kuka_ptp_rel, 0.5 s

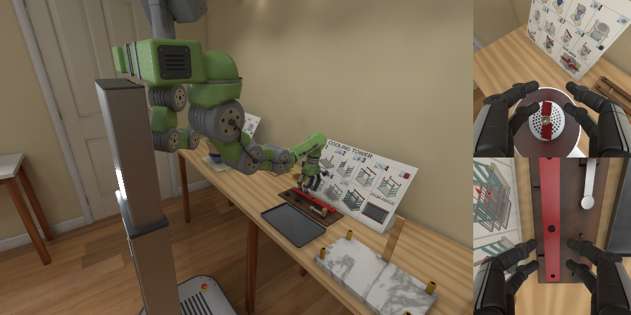R joints -10 36 22 37 141 116 -32, 641 -103 64, 0 0 -100, -100 -4 0, 42, tips 19 -29 146, 18 29 146, -18 29 147, -18 -29 147. L joints 36 -20 80 64 143 101 -114, 508 533 264, 47 45 -76, 69 -72 0, 39, tips 18 27 147, 18 -27 147, -18 -27 146, -18 27 147. Torso joints 736. Base. Camera -195 -711 668, 51 76 -41, 83 -55 1

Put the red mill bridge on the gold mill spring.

R: PTP_REL {A1 0.06, A2 1.79, A3 -5.17, A4 -1.52, A5 3.79, A6 -7.61, A7 3.85}
R: GRIP(41.5)
L: PTP_REL {A1 0.01, A2 -0.36, A3 0.33, A4 -0.36, A5 0.24, A6 -0.54, A7 0.27}
L: GRIP(38.7)
SET_torso({t1 1.6})
